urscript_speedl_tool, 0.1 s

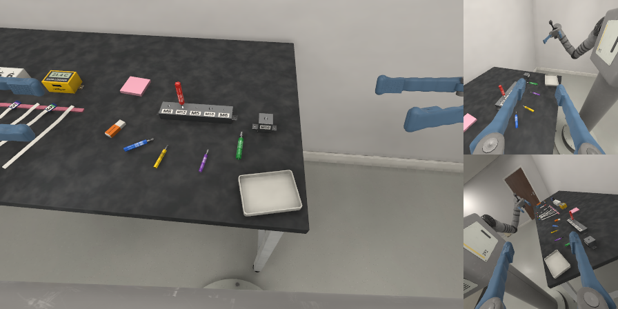R 260 270 288, -97 20 12, 18 35 92, 124. L -320 274 272, 95 27 18, 14 18 -97, 68. Camera 565, 0 83 56, 100 0 0

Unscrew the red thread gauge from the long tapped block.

speedl(in_tool([0.000, 0.000, 0.000, 0.00, 0.00, 0.00]), a=5) # right
rq_move(0) # right
speedl(in_tool([-0.051, -0.154, 0.156, -0.46, -0.70, 0.34]), a=5) # left
rq_move(156) # left
